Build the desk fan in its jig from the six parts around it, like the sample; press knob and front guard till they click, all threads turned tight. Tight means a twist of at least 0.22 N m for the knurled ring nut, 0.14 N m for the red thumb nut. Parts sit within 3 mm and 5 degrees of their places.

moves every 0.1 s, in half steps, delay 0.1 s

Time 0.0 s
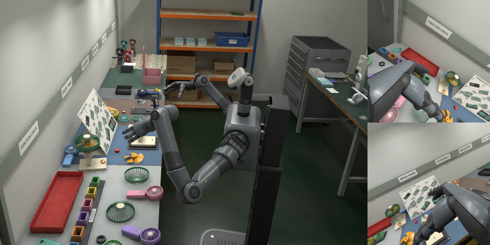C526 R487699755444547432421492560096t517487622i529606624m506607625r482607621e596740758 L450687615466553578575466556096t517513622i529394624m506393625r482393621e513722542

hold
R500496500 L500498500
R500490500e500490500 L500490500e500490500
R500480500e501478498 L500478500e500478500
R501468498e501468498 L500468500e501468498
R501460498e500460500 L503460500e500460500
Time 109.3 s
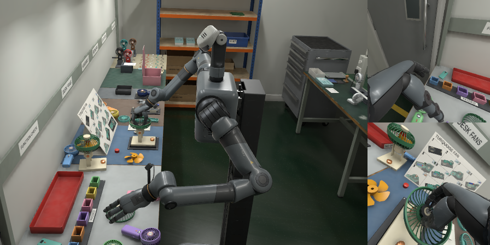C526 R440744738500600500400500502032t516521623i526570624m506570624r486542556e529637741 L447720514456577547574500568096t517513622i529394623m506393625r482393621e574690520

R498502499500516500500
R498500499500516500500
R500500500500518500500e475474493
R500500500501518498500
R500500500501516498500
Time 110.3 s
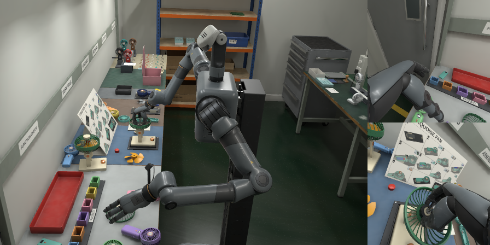C526 R439743738499600499411500545032t516521623i526570624m506570624r486542556e518627738 L448720514456577547573500568096t517513622i529394623m506393625r482393621e574690520

R502502501500606497500
R500502500500610497500
R500502500501608498500
R500502497501586498500
R500502497501558498500e453512482
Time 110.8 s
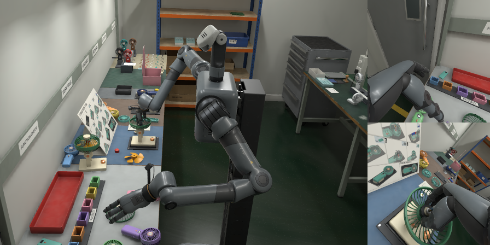C526 R440744739499600500484500599032t516521623i526570624m506570624r486542556e506632736 L447720514456577547573500568096t517513622i529394623m506393625r482393621e574690520

R498500499501542498500
R500500500498538499500t504517497m500493498r500501500
R500502500498538499500
R500502500500536500500
R500500500500524500500
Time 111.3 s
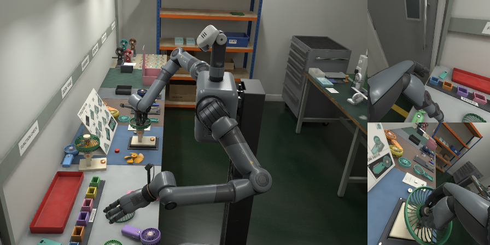C526 R440744739500600500528500596032t517521624i526570624m506570624r486543556e497635732 L447720514456577547574500568096t517513622i529394623m506393625r482393621e574690520

R499500502500510500500
hold
hold
Rt501510498i500495499m500496499
Rt500502500i500499500m500499500
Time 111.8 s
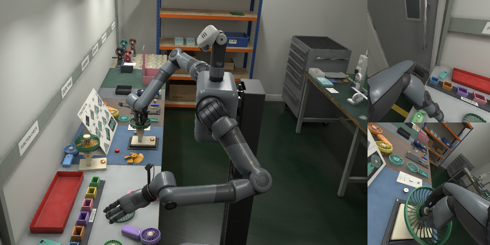C526 R440744739500600500538500592033t518521624i526570624m506570624r486543556e496636732 L447720514456577547574500568096t517513622i529394623m506393625r482393621e574690520

R499502502500498500500t500499500i500501500m500501500
R499502502500490500500t500499500i500502500m500502500
R497502500500456500500t500498500i500502500m500502500
R498500499500420500500t500498500i500503500m500503500e545478520
R501500498499402502500t500493500i501507500m500508500r500499503
R502498497499398502500i501507500r500498506
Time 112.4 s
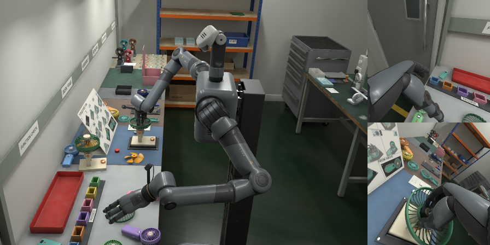C526 R439744739501600500508500600038t518518624i526573624m506573625r486543556e500634734 L447720514456577547574500568096t517513622i529394623m506393625r482393621e574690520

R504500498499398502500r500497506
R502500497499398502500t499499500i500503500r500498507
R500500497500396503500
R501500498500402503500
R504500501500432500500r500500502
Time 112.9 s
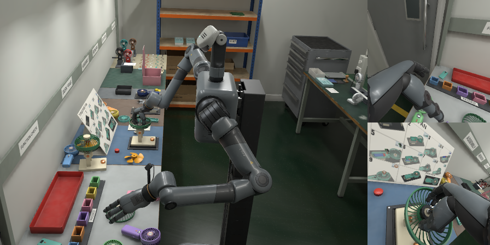C526 R439744738500600501418499558051t517513624i527580624m506580625r487540565e518630739 L447720514456577547574500568096t517513622i529394623m506393625r482393621e574690520

R504500501498462499500
R500500500497478500500
R498498499499482502500
R500498500500482500500
R500500500500482500500
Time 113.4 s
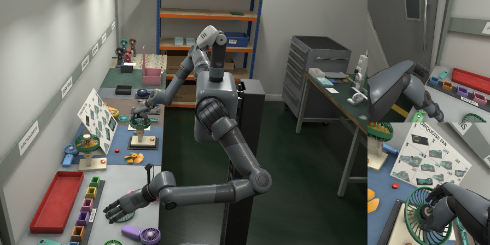C526 R440744738500600500404500529051t517513624i527580624m506580625r487540567e522630739 L447720514456577547574500568096t517513622i529394623m506393625r482393621e574690520

R500500500500480500500
R498500499500480500500
R498500499500482500500
R500500497498482499500
R501500498498480499500
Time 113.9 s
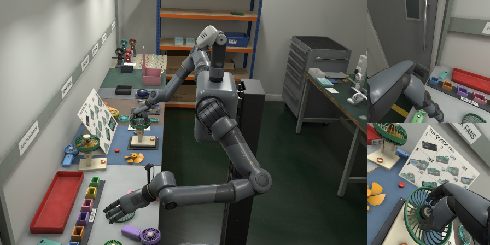C526 R440744738500600501401500511051t517513624i527580624m506580625r487540567e524632740 L447720514456577547574500568096t517513622i529394623m506393625r482393621e574690520

R502500501500478500500
R502498501499476502500
R499498502499476502500
R497498500499476502500
R497498498500474500500
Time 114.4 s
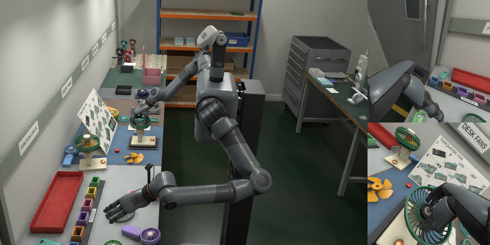C526 R440744738500600500401500490051t517513624i527580624m506580625r487540567e531639741 L447720514456577547574500568096t517513622i529394623m506393625r482393621e574690520

R500500500500474500500
R500498500500474503500
R500500500499462502500
R500500500500434500500
R500500500502410501500
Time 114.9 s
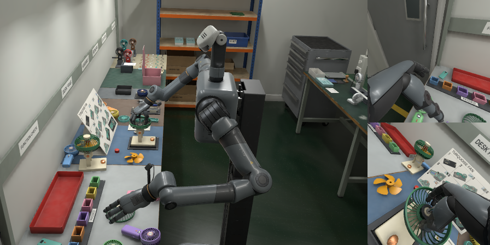C526 R440744738500600500409500459051t517513624i527580624m506580625r487540567e532645741 L447720514456577547574500568096t517513622i529394623m506393625r482393621e574690520

R500500503500400500500
R500500503501398498500
R500500500501398498500
R500500500501398498500
R500498500501398498500
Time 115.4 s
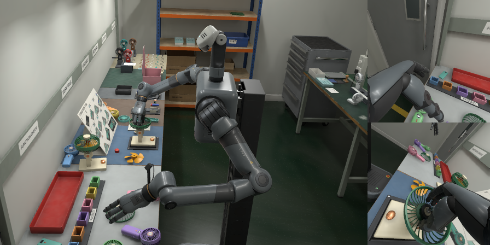C526 R440744738499600500478500402051t517513624i527580624m506580625r487540567e518659738 L447720514456577547574500568096t517513622i529394623m506393625r482393621e574690520

R499498502501398498500
R499500502503398500500
R497498500503414500500
R499498502501452498500
hold
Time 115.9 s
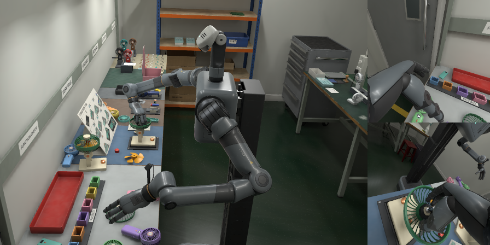C526 R440744738499600499559500419051t517513624i527580624m506580625r487540567e496663728 L447720514456577547573500568096t517513622i529394623m506393625r482393621e574690520

R502500501
hold
hold
Rt500502500i500498500m500498500
Rt500505500i500495500m500495500
